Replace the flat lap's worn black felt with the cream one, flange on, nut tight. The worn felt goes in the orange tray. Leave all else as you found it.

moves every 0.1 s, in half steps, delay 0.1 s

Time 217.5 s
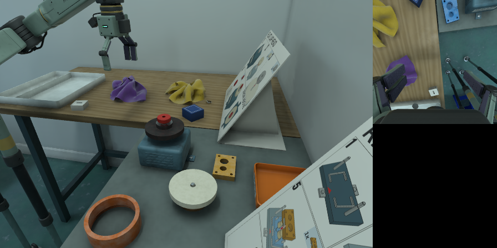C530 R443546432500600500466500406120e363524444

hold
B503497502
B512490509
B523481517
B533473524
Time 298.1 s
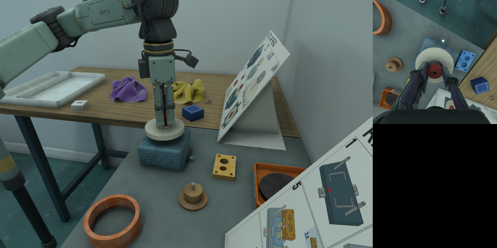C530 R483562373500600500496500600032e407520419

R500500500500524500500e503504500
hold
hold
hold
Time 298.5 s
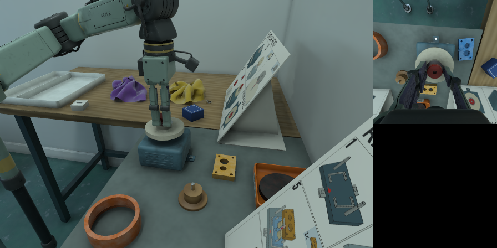C530 R483562373500600500516500599040e408520419

R500500500500454500500e497486498
R500500500500408500500e492468494
R498500499500390500500
R500500500500388500500e489460492
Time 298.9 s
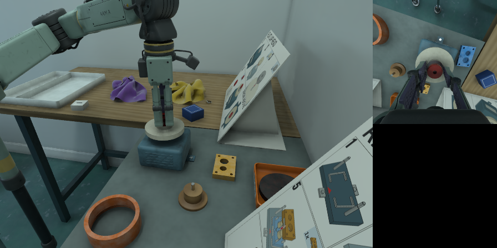C530 R483562373500600500473500596040e406515418

R500500500500386500500e486454489
R500500500500386500500
R500500500498388499500
R500500500500386500500e495486496
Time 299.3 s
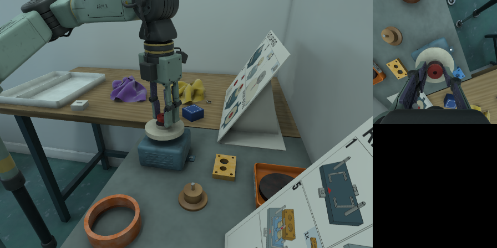C530 R483562373500600500411500545040e404507416

R500500500500388500500
R500500500500390500500e499502502
R499500502500388500500
R500500500500388500500e498504503
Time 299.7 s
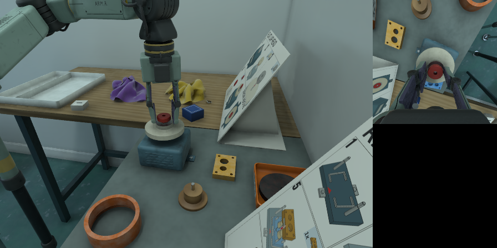C530 R483562373500600500407500464040e404506416

R500498500500390500500
R500500500500388500500e500506503
R500500500500388500500
R501502498500388500500e500506503
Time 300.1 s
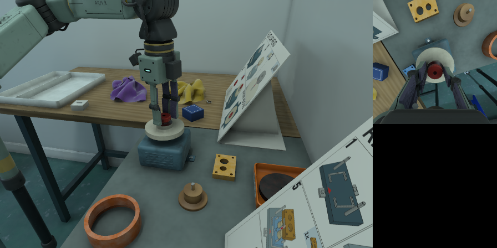C530 R483562373500600500464500407040e404506416

R500500500500388500500
R500500500500390500500e500508503
R500498500500390500500
R500500500500386500500e502510504
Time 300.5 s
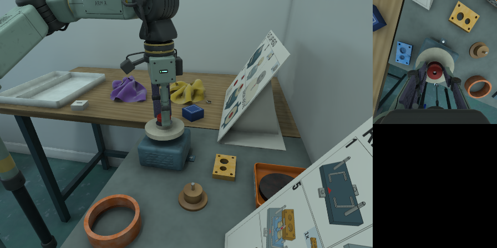C530 R483562373500600500543500410040e404506416

R500500500500386500500
R500502500500386500500e500508503
R500500500500386500500
R500500500500388500500e497500500
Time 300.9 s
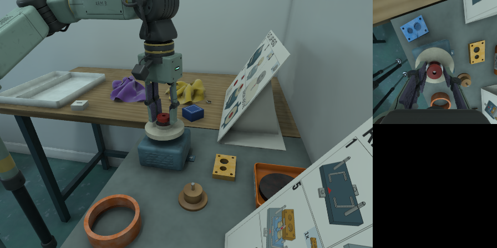C530 R483562373500600500596500472040e404506416

R500498500500388500500e500498500
R500500500500398500483
R500500500500436500500
R500500500500486500500
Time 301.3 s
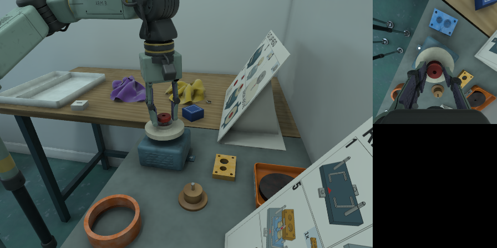C530 R483562373500600500588500547038e403504415

R500500500500546500500
R500500500500590500500e506534512
R502500501500610500500
R502500501500610500500e512540511
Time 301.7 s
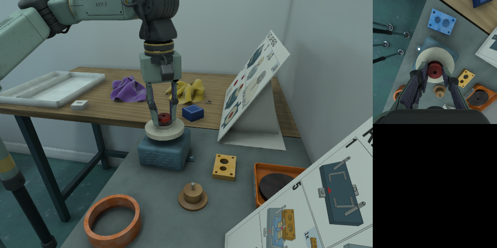C530 R483562373500600500600500508032e405510417

R502500501500610500500
R502500501500612500500e511538508
R502500501498612499500e502508501
R502500501500612500500e500500500
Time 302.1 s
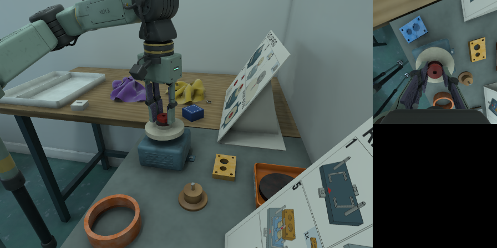C530 R483562373500600500573500432032e406516419

R502500501500610500500e504508501
R503500500498612499500e500500500
R503500500498610499500e502506501
R503500500500614500500e498494499
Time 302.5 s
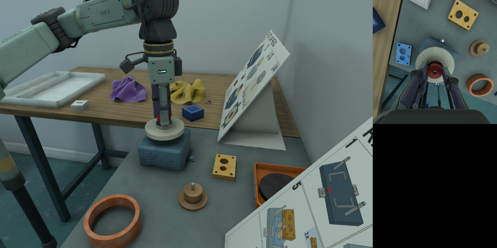C530 R483562373500600500500500400032e407517419

R503500500500610500500e500498500
R503500500498612499500e498496499
R503500500498614499500e501498498
R503500500500610500500e504508501
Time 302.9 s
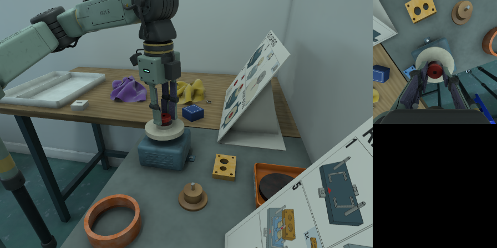C530 R483562373500600500426500433032e406516419

R501500498500612500500e503500500
R501500498500614500500e503502500
R501500498500610500500e501496498
R501500498500612500500e501496498
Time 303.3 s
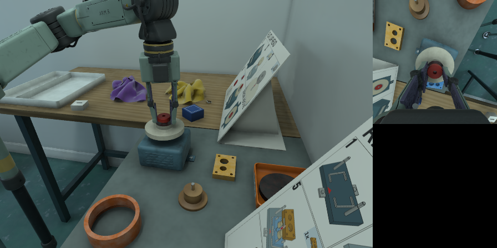C530 R483562373500600500400500508032e407517419

R501500498500614500500e503502500
R501500498500612500500e498494499
R501500498500612500500e503502500
R501500498500610500500e503500500
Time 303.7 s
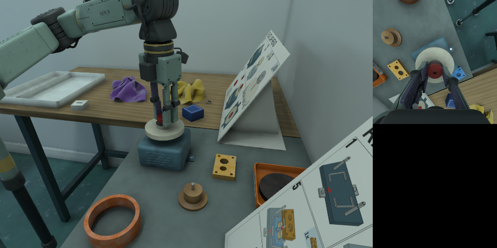C530 R483562373500600500439500580032e407517419

R500500500500610500500e501498498
R500500500500604500510
R500500500500566500508e506516502
R500500500500526500500
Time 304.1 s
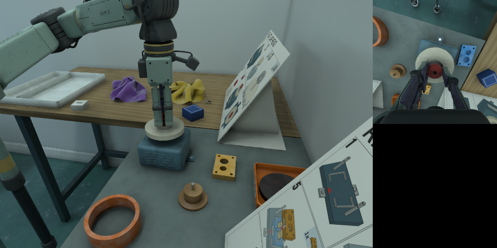C530 R483562373500600500511500599034e407519419

hold
hold
hold
R500500500500454500500e495482496
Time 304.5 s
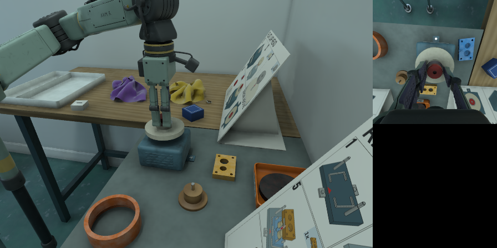C530 R483562373500600500516500599040e407519419

R500500500500408500500
R500500500500386500500e489460492
R500500500500386500500e487456490
R498500499500388500500e487454487
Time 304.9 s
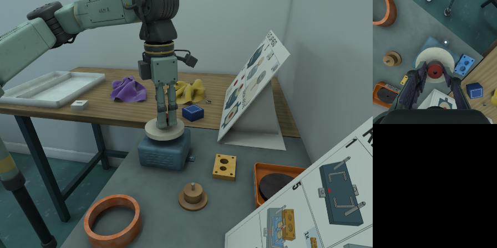C530 R483562373500600500444500583040e405511417

R498500499500388500500
R500500500500386500500e495486496
R502498501500386500500
R500500500500390500500e500504503
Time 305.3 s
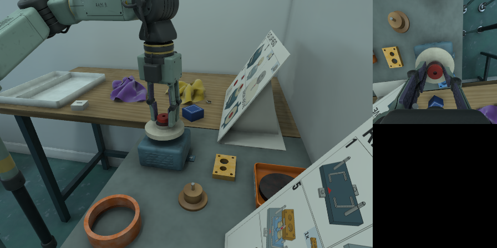C530 R483562373500600500401500515040e404506416

R500500500500388500500
R500500500498390499500e498500499
R500500500500388500500e498498499
R500500500500388500500e502504501
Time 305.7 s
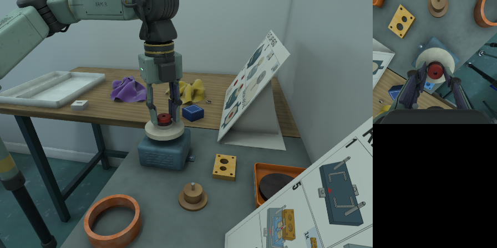C530 R483562373500600500422500437040e404506416

R500500500500388500500e500500500
R500500500500388500500e499504502
R500500500500388500500e500500500
R500500500500390500500e502504501
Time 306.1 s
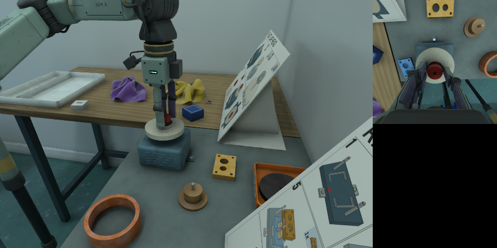C530 R483562373500600500494500400040e404507416

R500500500500388500500e500500500
R500500500500388500500e502504501
R500500500500386500500e500500500
R500500500500388500500
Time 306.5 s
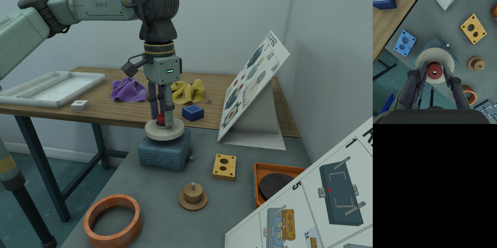C530 R483562373500600500570500429040e404507416

R500500500500390500500e500498500
R500500500500390500500e499502502
R500502500500386500500e500508503
R500500500500388500500
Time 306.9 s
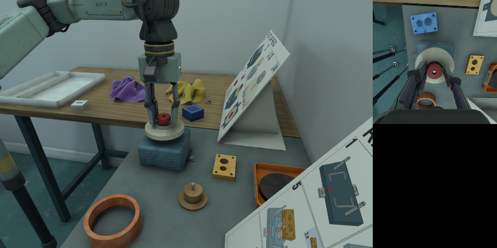C530 R483562373500600500600500503040e404506416

R500498500500396500483
R499498502500436500500
R500500500500488500500
R500502500500544500500
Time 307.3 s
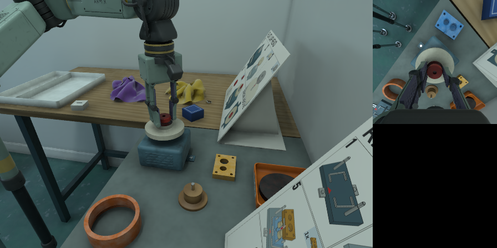C530 R483562373499600500588500548033e403503415

R500502500500590500500e507534513
R500502500498610499500
R500502500498614499500e512542511
R501502498500614500500
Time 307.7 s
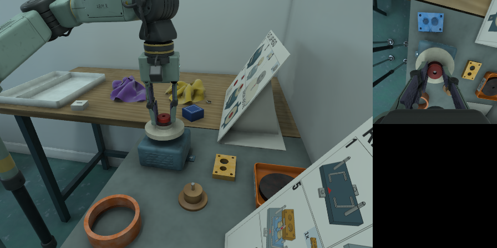C530 R483562373500600500597500478032e405511417

R501502498500612500500
R500502500500610500500e508528506
R500502500500614500500e500500500
R500502500500612500500e503504500
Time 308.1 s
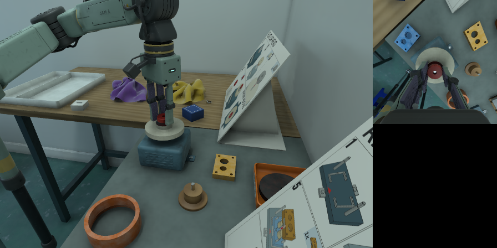C530 R483562373500600500549500413032e407516419

R500502500500610500500e503504500
R501502498500614500500e500500500
R501502498500612500500e499502502
R502502501500612500500e498496499
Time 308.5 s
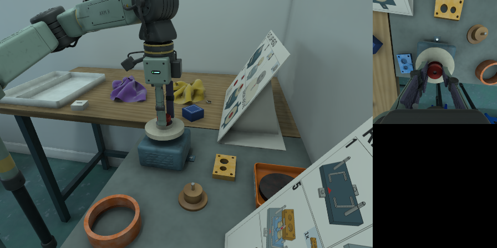C530 R483562373500600500469500405032e407517419

R500502500500612500500e503504500
R501502498500612500500e497496500
R501502498500610500500e500500500
R501502498500610500500e504508501
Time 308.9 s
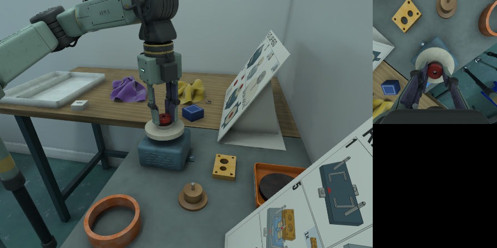C530 R483562373500600500410500457032e406517419

R503502500500614500500e500500500
R500502500500614500500e502506501
R501502498500612500500e501496498
R501502498500614500500e500498500
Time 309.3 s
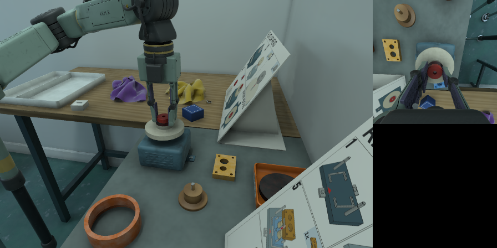C530 R483562373500600500408500538032e406517419

R501502498500612500500e504508501
R501502498500612500500e500500500
R501502498500612500500e503504500
R501502498500610500500
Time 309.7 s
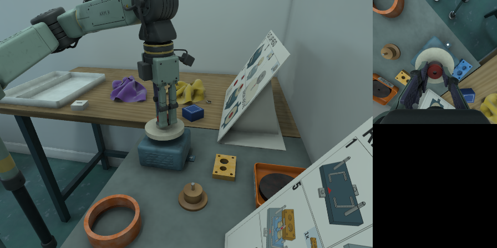C530 R483562373500600500466500594032e407518419

R501502498500604500510e512532504
R501502498500566500508
R500500500500526500500
hold
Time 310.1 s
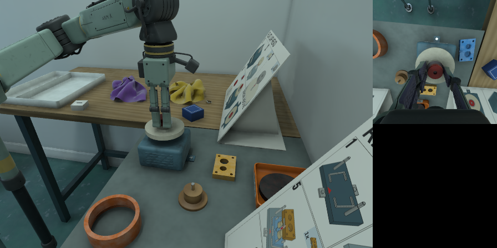C530 R483563373500600500516500599040e408522419

hold
R500500500
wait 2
R500500500500454500500e485454493
R500500500500408500500e478430489
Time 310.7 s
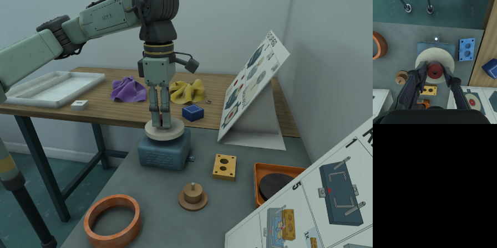C530 R483563373500600500502500600040e407519419

R500500500500390500500e484442488
R500500500500388500500e489472494
R500500500500386500500
R500500500500388500500e489468492
